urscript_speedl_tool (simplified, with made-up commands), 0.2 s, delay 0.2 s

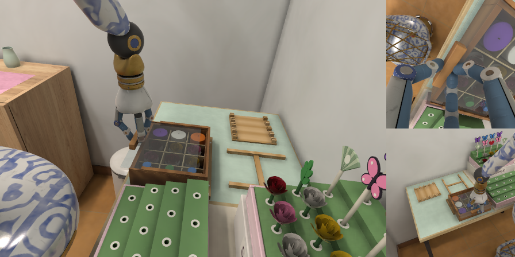R -121 372 505, 5 100 1, 99 -4 -11, 11, tips 0 -19 147, 9 7 144, -8 7 144. Base. Camera 1247, 4 55 83, 100 -8 0

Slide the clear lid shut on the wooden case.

speedl(in_tool([0.000, 0.002, -0.001, 0.00, 0.00, 0.00]), a=5)
rq_move(255)
set_thumb([0.000, 0.000, 0.000])
set_index([0.000, 0.000, 0.000])
set_middle([0.000, 0.000, 0.000])
set_base([0.000, 0.000, 0.00])
